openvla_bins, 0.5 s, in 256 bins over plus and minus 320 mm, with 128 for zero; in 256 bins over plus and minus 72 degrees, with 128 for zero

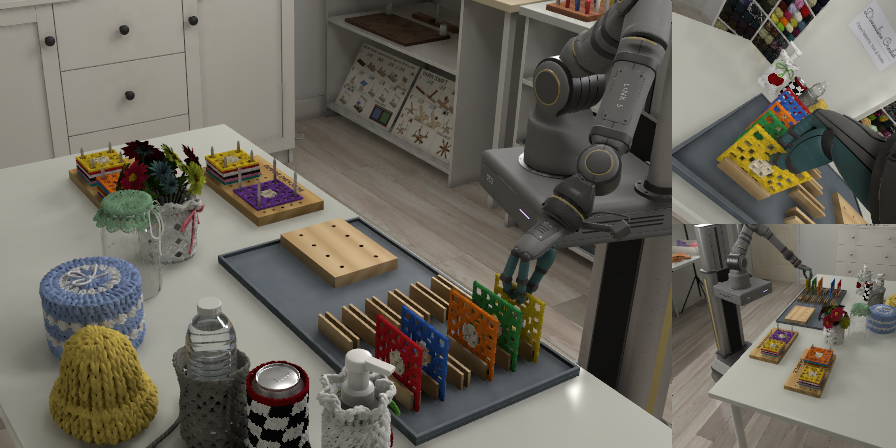R 274 103 1407, -19 92 34, -82 4 -57, 2, tips 12 31 105, 18 45 106, 3 46 106. Base. Camera 828, 1 -89 -45

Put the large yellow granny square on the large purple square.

122 93 118 135 131 124 0 128 128 128 128 128 128 128 128 128 128 128 128
